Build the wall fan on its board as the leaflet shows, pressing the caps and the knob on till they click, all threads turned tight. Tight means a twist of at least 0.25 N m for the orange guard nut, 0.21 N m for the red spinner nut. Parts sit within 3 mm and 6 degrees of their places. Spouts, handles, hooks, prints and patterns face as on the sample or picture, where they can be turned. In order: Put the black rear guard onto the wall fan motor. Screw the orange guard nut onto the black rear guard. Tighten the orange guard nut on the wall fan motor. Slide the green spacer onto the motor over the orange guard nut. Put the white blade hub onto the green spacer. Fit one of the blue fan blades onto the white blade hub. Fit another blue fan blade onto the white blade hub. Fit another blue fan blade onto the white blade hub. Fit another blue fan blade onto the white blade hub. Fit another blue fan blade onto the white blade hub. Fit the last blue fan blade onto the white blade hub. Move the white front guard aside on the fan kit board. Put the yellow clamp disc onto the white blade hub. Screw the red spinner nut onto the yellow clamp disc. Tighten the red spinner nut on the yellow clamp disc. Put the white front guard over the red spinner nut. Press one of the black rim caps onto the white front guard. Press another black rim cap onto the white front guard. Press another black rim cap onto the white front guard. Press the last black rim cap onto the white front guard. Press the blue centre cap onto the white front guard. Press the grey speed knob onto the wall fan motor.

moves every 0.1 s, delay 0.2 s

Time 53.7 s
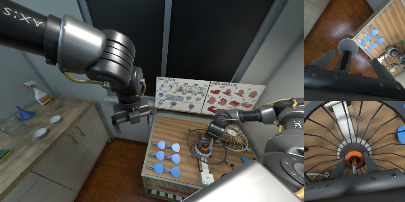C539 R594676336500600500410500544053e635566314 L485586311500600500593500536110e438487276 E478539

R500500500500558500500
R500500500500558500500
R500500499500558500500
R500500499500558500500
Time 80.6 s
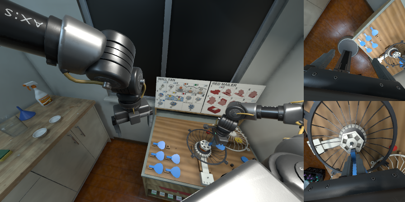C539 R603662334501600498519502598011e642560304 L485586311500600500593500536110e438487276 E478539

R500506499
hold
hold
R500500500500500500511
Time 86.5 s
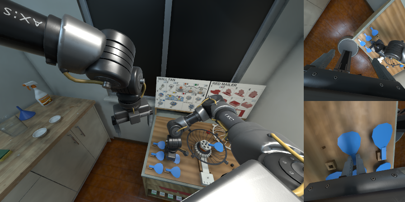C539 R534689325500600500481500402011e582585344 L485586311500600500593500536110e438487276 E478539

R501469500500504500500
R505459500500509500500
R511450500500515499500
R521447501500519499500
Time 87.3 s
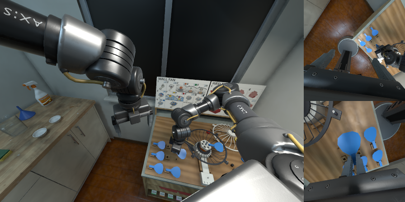C539 R543661326500600500453500412011e598564343 L485586311500600500593500536110e438487276 E478539

R562490502500526500500
R563496502500526500500
R562500503500525499500
R561502503500523499500
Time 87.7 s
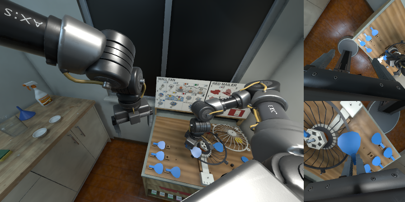C539 R566654326499600500425499433011e624559326 L485586311500600500593500536110e437487276 E478539

R559504502500521499500
R550507501500517500500
R537510501500513500500
R521510501500507500500
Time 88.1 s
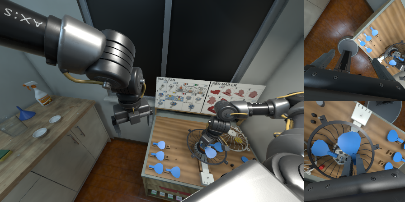C539 R589655327500600500409500459011e641559306 L485586311500600500593500536110e438487276 E478539

R508506501500503499500
hold
hold
hold
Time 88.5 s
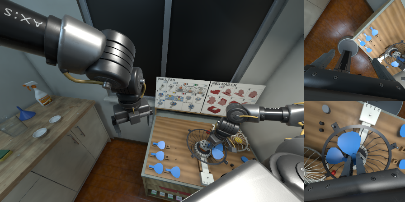C539 R597658327500600500405500467011e643559302 L485586311500600500593500536110e437487276 E478539

hold
hold
R500505500499500500500
R499511500498501499500
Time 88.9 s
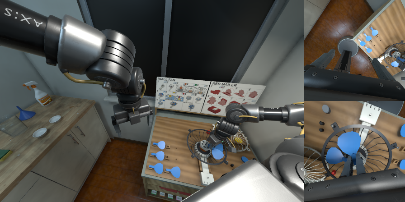C539 R597658327500600500406500467011e643559302 L485586311500600500593500536110e438487276 E478539

R499514500
R499513500
R500511500
R500510500
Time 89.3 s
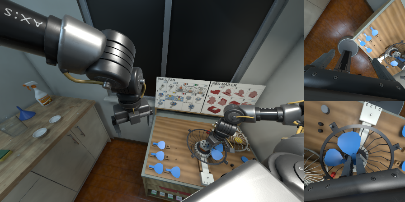C539 R597662327501600498405500468011e641560305 L485586311500600500593500536110e438487276 E478539

hold
R500502500
R500500500
hold
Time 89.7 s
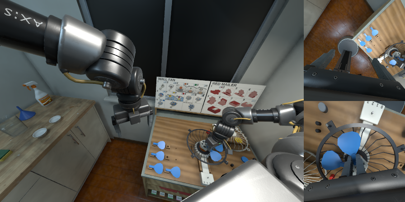C539 R597665328501600498405500468011e641561306 L485586311500600500593500536110e437487276 E478539

hold
R500500500500500500511
hold
hold
hold
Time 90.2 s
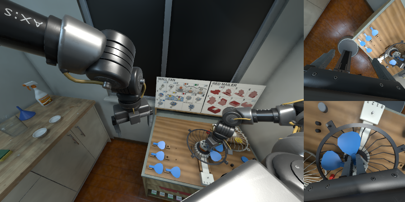C539 R597666327501600498405500468011e641561306 L485586311500600500593500536110e438487276 E478539

hold
hold
R500496499
R499488499
R495477501500497500500
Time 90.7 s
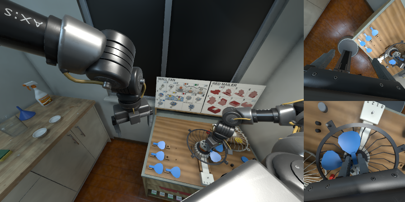C539 R597666327501600498405500468022e641561306 L485586311500600500593500536110e438487276 E478539

R488467503500493500500
R475469504500488500500
R460481507500485500500e478494534
R449498508500482500500e464497549
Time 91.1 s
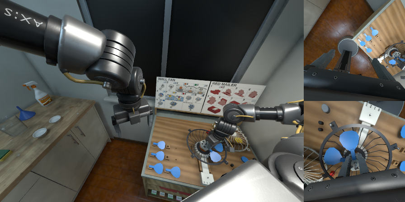C539 R594656328501600498407500463022e641559306 L485586311500600500593500536110e437487276 E478539

R445510508500480500500
R445517503500480500500
R446518495500479501500
R448517486500479501500
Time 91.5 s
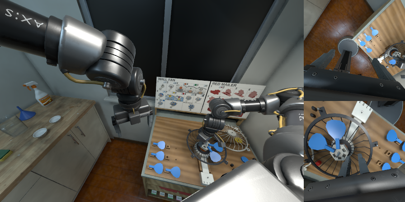C539 R576656331501600499419500441022e625560325 L485586311500600500593500536110e438487276 E478539

R451516478500479501500
R453516473501479501500e443519530
R454515469501479501500e440520527
R456516468500479501500e438522522
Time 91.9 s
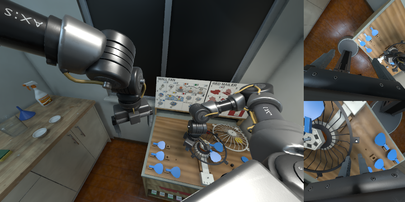C539 R555663326501600499439500421022e604567340 L485586311500600500593500536110e438487276 E478539

R458517466500480501500
R462522467500482500500
R467527471500483500500
R474529478500486501500
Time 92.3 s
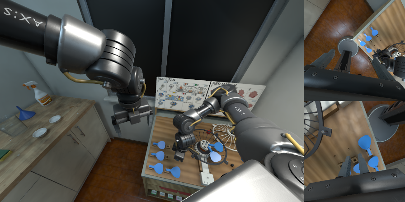C539 R539669313500600500463500407022e580577347 L485586311500600500593500536110e438487276 E478539

R485526487500490501500
R494519494500494501500
hold
hold
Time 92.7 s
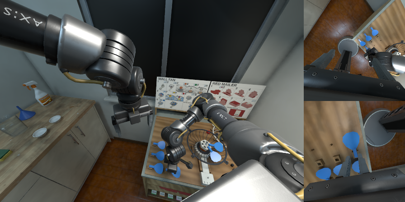C539 R530680306500600500479500402022e570587345 L485586311500600500593500536110e438487276 E478539

hold
hold
R499500500
hold
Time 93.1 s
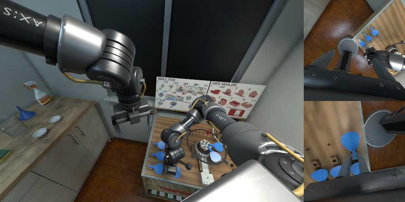C539 R529681306500600500481500402022e570588345 L485586311500600500593500536110e437487276 E478539

R500503500
R501509500
R501514500
R500517500
